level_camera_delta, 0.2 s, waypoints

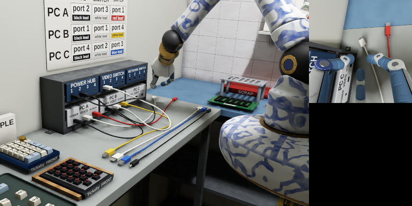R 30 287 1227, -15 74 66, 47 64 -61, 28, tips 0 -22 147, 19 11 146, -18 11 147. Base. Camera 383, 2 29 96, 100 -6 0

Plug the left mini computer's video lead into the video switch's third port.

R503527504495526516499t500500500i499499500m500499500 B500500500
